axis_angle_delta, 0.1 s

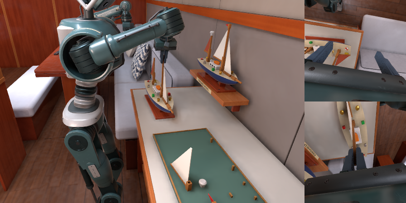R 371 173 314, -3 26 -97, -99 -14 -1, 7. L 174 458 360, 1 -1 -100, 0 100 -1, 110. Base. Camera 197 -957 629, 9 89 -44, 100 -9 2

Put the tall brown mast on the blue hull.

right position: 0.0 0.0 -0.1; rotation: -0.91 0.41 0.00 0.5; gripper: 2.2
left position: 0.0 0.0 0.0
base: 0.0 0.0 0.0
